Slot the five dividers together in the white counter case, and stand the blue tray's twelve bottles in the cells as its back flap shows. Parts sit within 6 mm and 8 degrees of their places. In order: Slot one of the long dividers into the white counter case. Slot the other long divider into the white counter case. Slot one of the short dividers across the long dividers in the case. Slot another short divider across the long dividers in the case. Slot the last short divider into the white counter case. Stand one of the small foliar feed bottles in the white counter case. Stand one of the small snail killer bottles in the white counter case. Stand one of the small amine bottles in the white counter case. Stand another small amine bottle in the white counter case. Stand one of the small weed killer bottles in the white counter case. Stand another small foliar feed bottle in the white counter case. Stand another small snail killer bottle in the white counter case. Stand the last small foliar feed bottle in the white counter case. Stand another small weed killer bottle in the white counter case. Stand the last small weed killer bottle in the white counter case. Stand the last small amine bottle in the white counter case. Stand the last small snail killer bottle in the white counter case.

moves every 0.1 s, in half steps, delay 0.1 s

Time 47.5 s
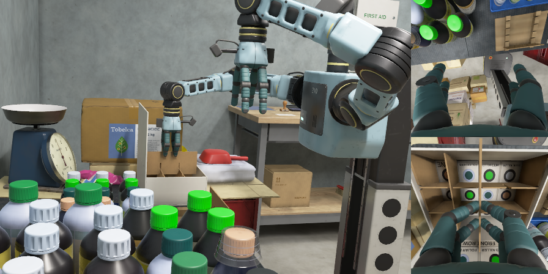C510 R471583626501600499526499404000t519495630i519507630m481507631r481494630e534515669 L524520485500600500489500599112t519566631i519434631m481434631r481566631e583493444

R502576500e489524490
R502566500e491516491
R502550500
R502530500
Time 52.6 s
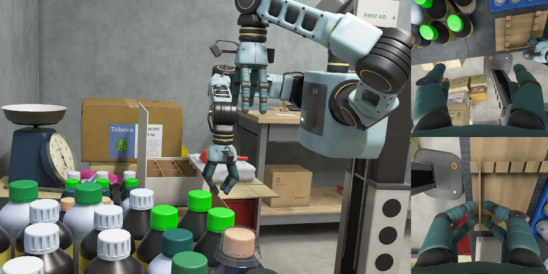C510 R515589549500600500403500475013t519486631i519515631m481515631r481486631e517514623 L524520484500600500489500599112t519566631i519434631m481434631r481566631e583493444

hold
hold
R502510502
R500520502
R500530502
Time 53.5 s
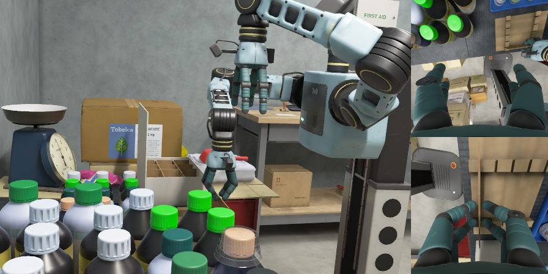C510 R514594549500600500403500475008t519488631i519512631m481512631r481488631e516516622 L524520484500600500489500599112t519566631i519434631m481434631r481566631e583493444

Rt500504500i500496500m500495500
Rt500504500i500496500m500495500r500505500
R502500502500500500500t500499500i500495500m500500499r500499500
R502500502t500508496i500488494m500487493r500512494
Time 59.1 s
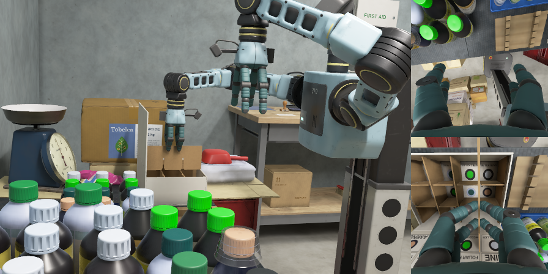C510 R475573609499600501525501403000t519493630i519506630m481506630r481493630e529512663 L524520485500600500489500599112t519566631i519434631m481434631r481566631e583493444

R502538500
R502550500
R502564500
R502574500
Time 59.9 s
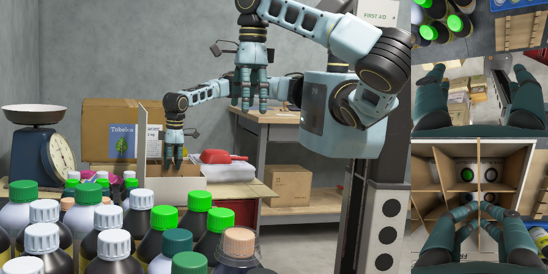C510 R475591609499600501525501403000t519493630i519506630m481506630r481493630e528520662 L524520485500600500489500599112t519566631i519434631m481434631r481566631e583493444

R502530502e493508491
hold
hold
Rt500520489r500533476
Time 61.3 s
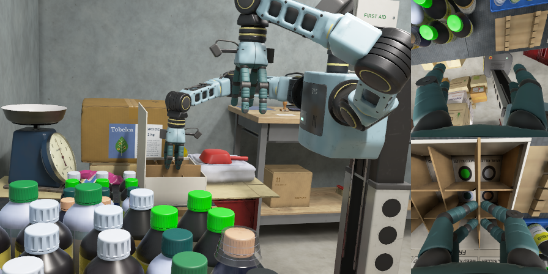C510 R475586607493600499523501403006t519488630i519511630m481510630r481489631e529518663 L524520485500600500489500599112t519566631i519434631m481434631r481566631e583493444

R513402431492514535500r500490500
R513416433491512531500
R510438447492508523500
R508460463496504515500
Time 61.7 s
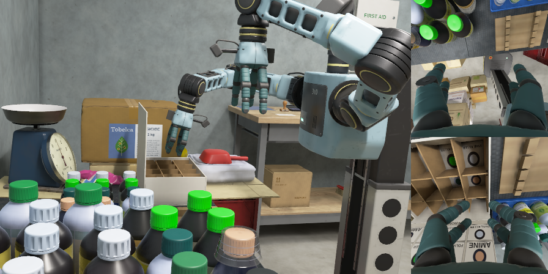C510 R477570596474597496516500401032t519476631i519524631m481523631r481477631e530512664 L524520484500600500489500599112t519566631i519434631m481434631r481566631e583494444

R505478481
hold
hold
hold
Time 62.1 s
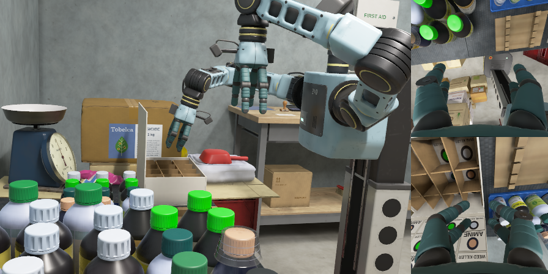C510 R477567592470595496515500401032t519476631i519524631m481524631r481476631e529510662 L524520484500600500489500599112t519566631i519434631m481434631r481566631e583494444

hold
B501503501
B505511503
B510522506
B516534508
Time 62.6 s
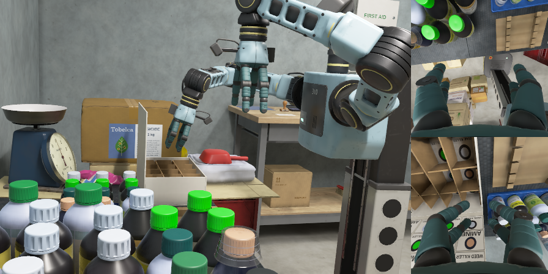C510 R476567590470595495515499401032t519476631i519524631m481524631r481476631e529510660 L524519483500600499489501599112t519566631i519434631m481434631r481566631e583494442

B520545511
B523553513
R503498496500502500500 B525558515
B527560515
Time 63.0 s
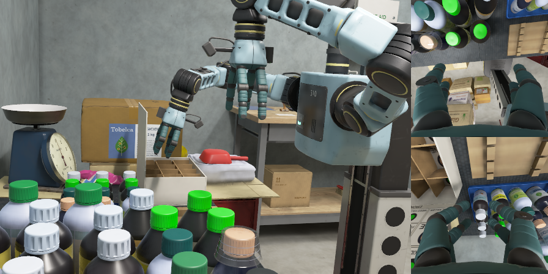C510 R469567564470595494519500402032t519476631i519524631m481524631r481476631e520510640 L520520458501600500485500599112t519566631i519434631m481434631r481566631e581494424

B527560515
B525557514
B522552513
B519544512
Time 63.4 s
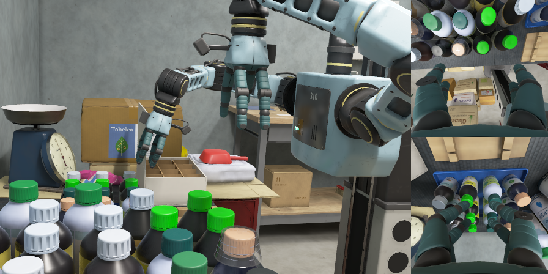C510 R461567532470595493522500402032t519476631i519524631m481524631r481476631e509510610 L517520429501600500481500598112t519566631i519434631m481434631r481566631e579494397

B515535509
B511523506
B505511503
hold
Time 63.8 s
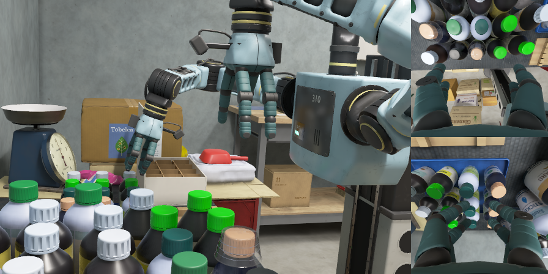C510 R458567515470595493524500403032t519476631i519524631m481524631r481476631e503510592 L516520413500600500479500598112t519566631i519434631m481434631r481566631e578493380

hold
hold
hold
hold
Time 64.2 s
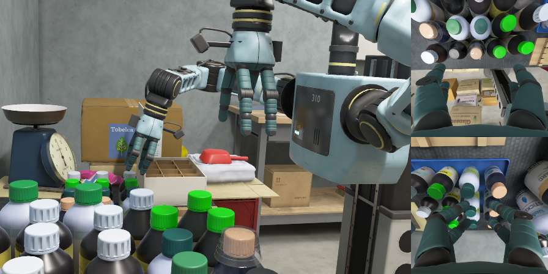C510 R458567516470595492524499403032t519476631i519524631m481524631r481476631e503510591 L517520414500600499479501598112t519566631i519434631m481434631r481566631e579494379

hold
hold
hold
R500512514
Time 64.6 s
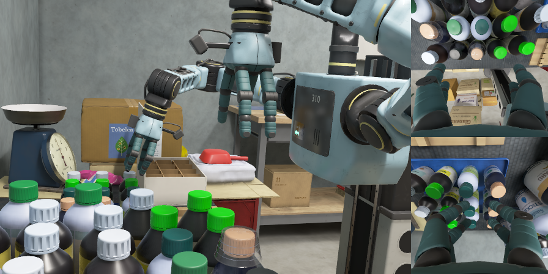C510 R458567515470595492524500403032t519476631i519524631m481524631r481476631e503510591 L516520413500600500479500598112t519566631i519434631m481434631r481566631e579494379

R498528526
R494546540
R495552544
R496548538
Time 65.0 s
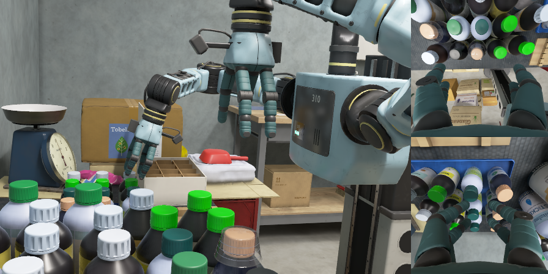C510 R457571519470595492525500403032t519476631i519524631m481524631r481476631e504512593 L516520413500600500479500598112t519566631i519434631m481434631r481566631e579494379

R498538526
R500522514500500502500
hold
hold
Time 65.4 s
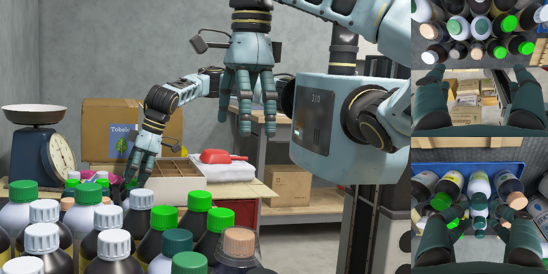C510 R457578524470595492524500403032t519476631i519524631m481524631r481476631e506515596 L516520413500600500479500598112t519566631i519434631m481434631r481566631e579494379

hold
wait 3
R502512500
R502526500t500504500i500495500m500495500r500505500
R502542500
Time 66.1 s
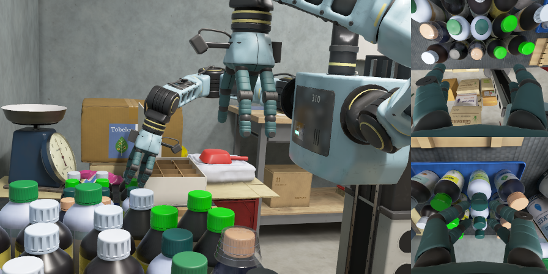C510 R457578524470595492524500403032t519476631i519524631m481524631r481476631e506515597 L516520413500600500479500598112t519566631i519434631m481434631r481566631e579494379

R502548500t500504500i500495500m500495500
R502540502500500500500t500504500i500495500m500495500r500505500
R502530502t500504500i500495500m500495500
R502516502t500504500i500495500m500495500r500504500
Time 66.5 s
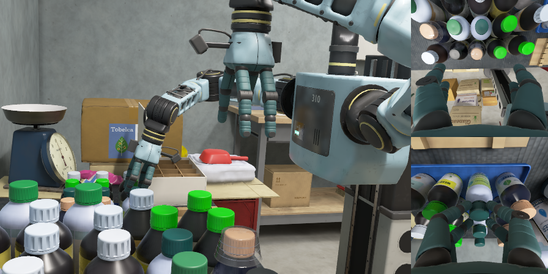C510 R457585523470595492524500403022t519481631i519519631m481518631r481481631e505518596 L516520413500600500479500598112t519566631i519434631m481434631r481566631e579494379

Rt500504500i500500499m500499500r500499500
Rt500502499i500494498m500494498r500505498
Rt500505498i500490496m500489495r500511496
Ri500489496m500488495r500512496
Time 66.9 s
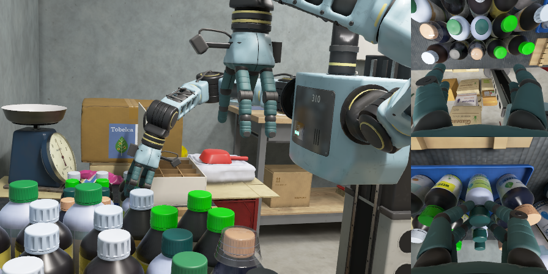C510 R457587524470595492525500403016t519485631i519516631m481516631r481483631e505519596 L516520413500600500479500598112t519566631i519434631m481434631r481566631e579494379

Ri500491497
hold
hold
R502478500i500492497
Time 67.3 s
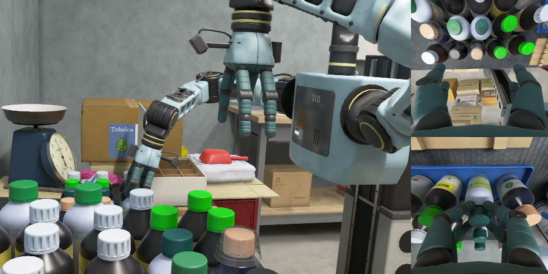C510 R457587524470595492525500403013t519485630i519514630m481514630r481485630e505519596 L516520413500600500479500598112t519566631i519434631m481434631r481566631e579494379

R504458501e500478498
R508442501t499505498r500512496
R517436505t499506497i500490496m500488495r500513494
R538430518t500507497i500488495m500486494r500515494
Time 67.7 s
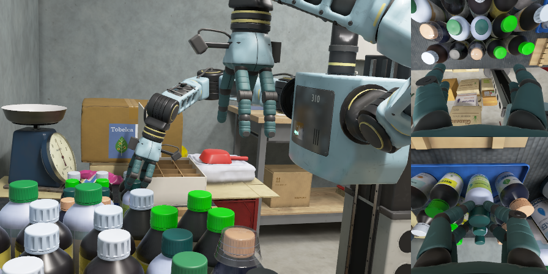C510 R457581524470595492524500403012t519485630i519514630m481514630r481485630e505516596 L516520413500600500479500598112t519566631i519434631m481434631r481566631e579494379

R555426533m500485494
R568422557i500487495
R570426580
R561434603m500486494r500515494
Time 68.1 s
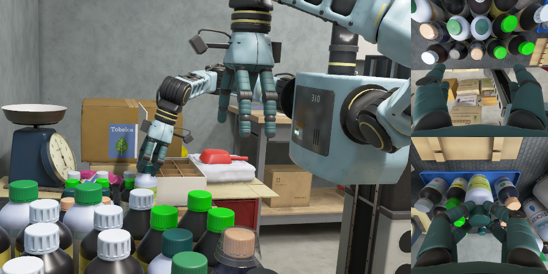C510 R465570530470595492525500403012t519486630i519513630m481513630r481485630e511513603 L516520413501600500479500598112t519566631i519434631m481434631r481566631e579494379

R548446619502500498500
R532460633
R520470639
R510478641
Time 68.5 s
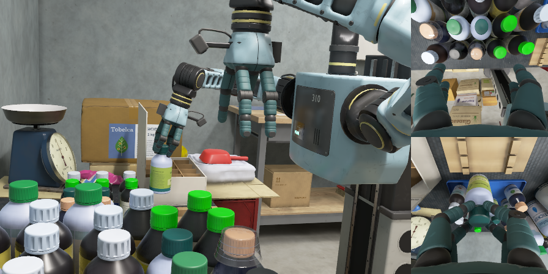C510 R473561549470595492525500403012t519486630i519513630m481513630r481485630e527514617 L516520413500600500479500598112t519566631i519434631m481434631r481566631e579494379

R503484644
R497490645
R493494647e584530517
R489496646e567530511
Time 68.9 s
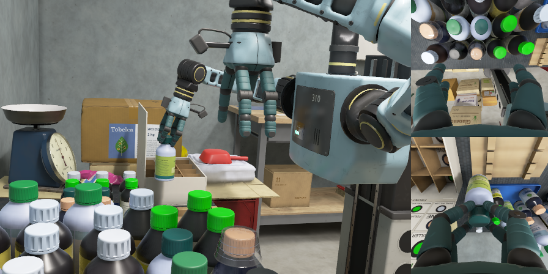C510 R473559572470595492525499403012t519486630i519513630m481513630r481485630e545520624 L516520414500600500479500598112t519566631i519434631m481434631r481566631e579494379

R485496643
R479498643
R475500642502500498500
R471500643
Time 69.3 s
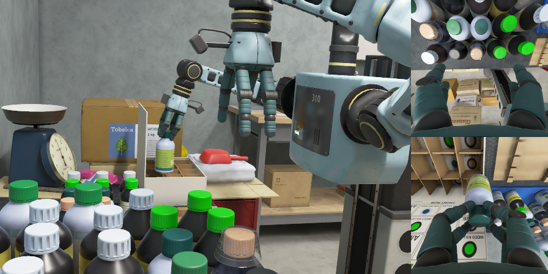C510 R470559595471595492525499403012t519486630i519513630m481513630r481485630e555524626 L516520414500600500479500598112t519566631i519434631m481434631r481566631e578494379

R467500643 L502500498
R462500640502502500500
R458498637
R452498634
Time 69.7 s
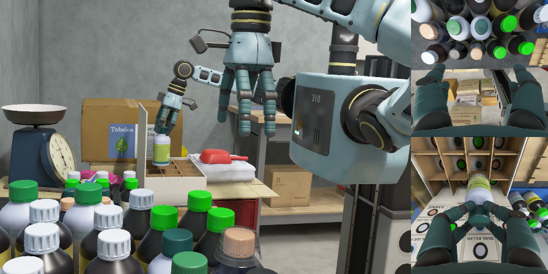C510 R464559618472596491525499403012t519486630i519513630m481513630r481485630e555523626 L516520414500600500479500598112t519566631i519434631m481434631r481566631e578494379

R449498632
R447500617
R452500600
R462502573
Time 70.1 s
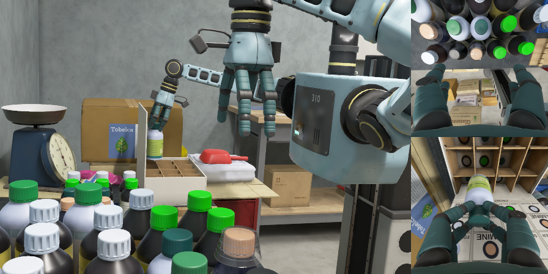C510 R455560639472596491525498403012t519486630i519513630m481513630r481485630e545520624 L516520414500600500479501598112t519566631i519434631m481434631r481566631e579494379

R474500549
R488498526
R496498512
hold
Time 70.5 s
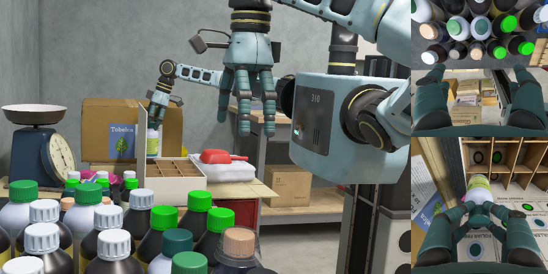C510 R451560647471596492525499403012t519486630i519513630m481513630r481485630e537518622 L516520414500600500479501598112t519566631i519434631m481434631r481566631e579494379

R502496500
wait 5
R503494496
hold
hold
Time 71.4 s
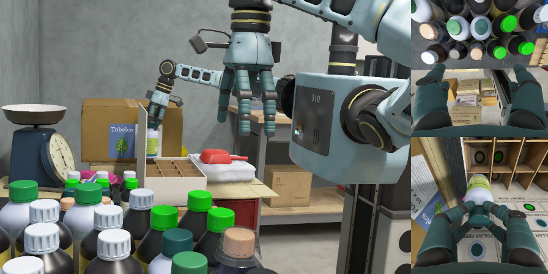C510 R450561647471595493524500403012t519486630i519513630m481513630r481485630e536517621 L516520414500600500479501598112t519566631i519434631m481434631r481566631e579494379

hold
R499508496500500502500i501488495m501486494r501516493
R495520493
R495532493498500502500
R499540496
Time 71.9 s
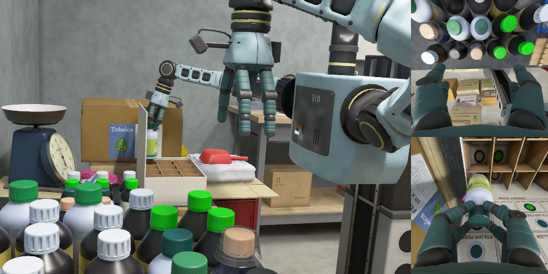C510 R450562647471595492524500403012t519486630i519513630m481513630r481485630e536518621 L516520414500600500479501598112t519566631i519434631m481434631r481566631e579494379

R502554498
R502568498
R504580499
R504584499
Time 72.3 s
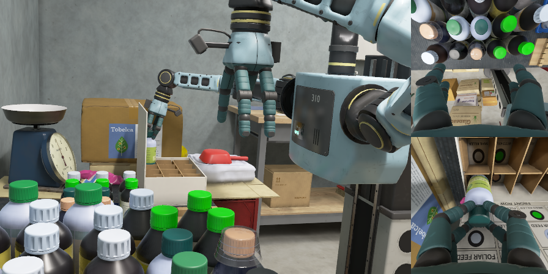C510 R449571646471595491525499403012t519486630i519513630m481513630r481485630e536519621 L516520414500600500479501598112t519566631i519434631m481434631r481566631e579494379

R504574499
R504558499
R502536498
R502520498t499505498i501491496m501490496r501512495
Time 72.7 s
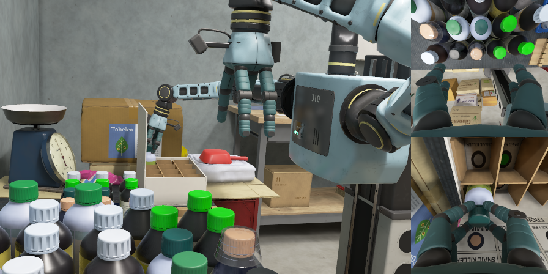C510 R449584646471595491525499403012t519486630i519513630m481513630r481485630e535521621 L516520414500600500479501598112t519566631i519434631m481434631r481566631e579494379

R502510498t500502500i500497499m500496499r500504499
Rt500499500i500501500m500501500r500499500
Rt500497500i500503500m500503500r500497500
Rt500495500i500505500m500505500r500495500
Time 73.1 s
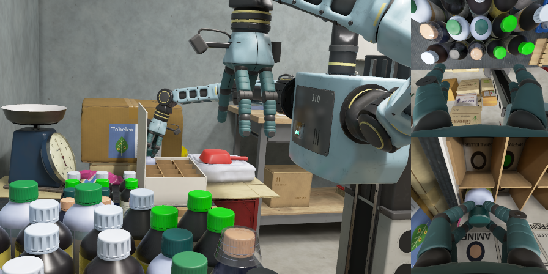C510 R449587646470595492525499403013t519485630i519514630m481515631r481484631e535521621 L516520414500600500479500598112t519566631i519434631m481434631r481566631e579494379

Rt500491500i500509500m500509500r500493500
Rt500494501r500493500
Rm500505500r500496500
hold
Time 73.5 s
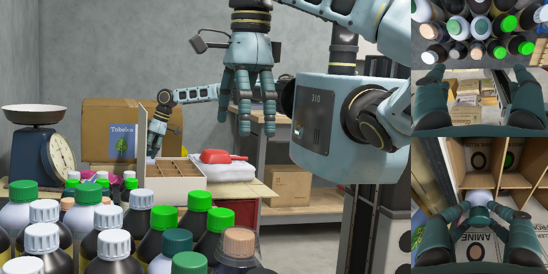C510 R449587646470595492525499403029t519477630i519522630m481522631r481478631e535522621 L516520414500600500479501598112t519566631i519434631m481434631r481566631e579494379

R502488498t499500500
R502468498
R505452495
R508444487
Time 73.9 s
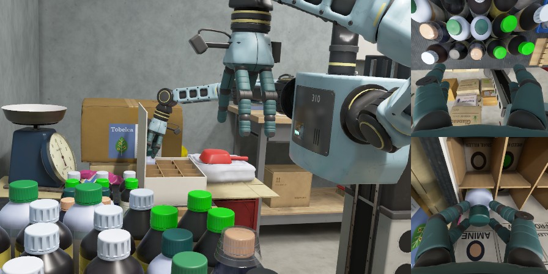C510 R449586646470595492525499403031t519477631i519524630m481524631r481476631e535521621 L516520414500600500479501598112t519566631i519434631m481434631r481566631e578494379

R516446466
R526454437t500499500
R539462407
R546468386
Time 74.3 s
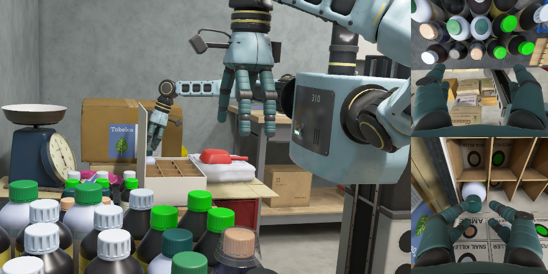C510 R451578642470595492524499403032t518476631i519524630m481524631r481476631e540520623 L516520414501600500479501598112t519566631i519434631m481434631r481566631e578494379

R551474372
R552478366
R550486362
R548490362e532504501
